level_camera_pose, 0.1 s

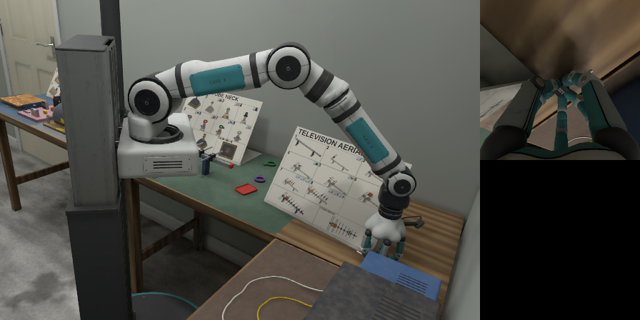R 436 646 842, 0 100 0, -72 0 -70, 14, tips 0 -11 145, 18 -6 146, 6 16 144, -6 16 144, -17 -6 146. Base. Camera 676, 3 40 92, 100 -7 0
R609661461500600500428500430014t500500500i500500500m500500500r500500500l500500500 B500500500

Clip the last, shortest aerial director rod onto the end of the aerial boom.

R609654461500600500430500429015t500525480i463512470m490469477r510468477l536512470
